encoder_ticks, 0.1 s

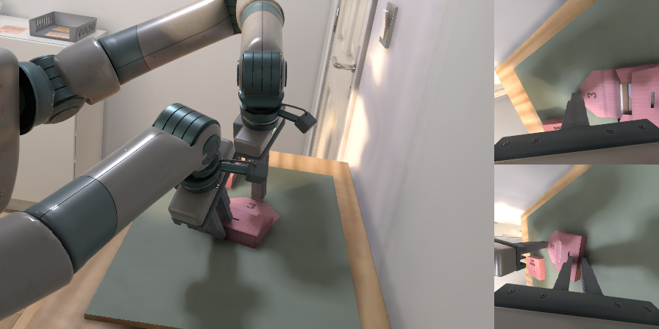R joints 89 9 -74 99 -82 66 -101, 503 216 35, -12 63 -76, 14 -75 -64, 21. L joints -45 129 52 121 106 -96 69, 476 384 29, -6 34 -94, 17 -92 -35, 0. Torso joints 489. Base. Camera 926 -501 486, -44 81 -38, 84 52 14
3056,2146,1206,3174,1116,2801,899,21,1541,3511,2642,3422,3251,953,2828,0,489,0,0,2048

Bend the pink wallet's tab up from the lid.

3055,2144,1204,3174,1114,2799,900,20,1538,3514,2643,3422,3253,960,2833,0,489,0,0,2048
